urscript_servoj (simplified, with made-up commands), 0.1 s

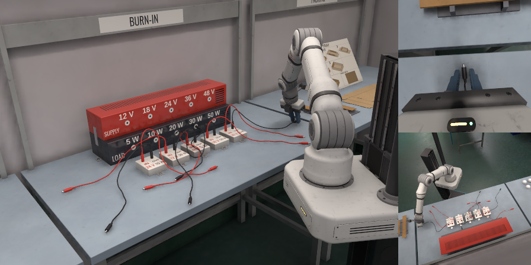R joints 96 55 80 -30 34 72, -79 -684 15, -31 -22 -93, -57 82 -1, 23. Torso joints 484. Base. Camera 547 1020 708, -8 -92 -39, -99 10 -4
servoj([1.6823, 0.9541, 1.3948, -0.5263, 0.5895, 1.2606])
rq_move(202)
set_torso([0.484])
set_base([0.000, 0.000, 0.0000])

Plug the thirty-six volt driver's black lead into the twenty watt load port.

servoj([1.6824, 0.9562, 1.3940, -0.5271, 0.5884, 1.2616])
rq_move(255)
set_base([0.000, 0.000, 0.0001])
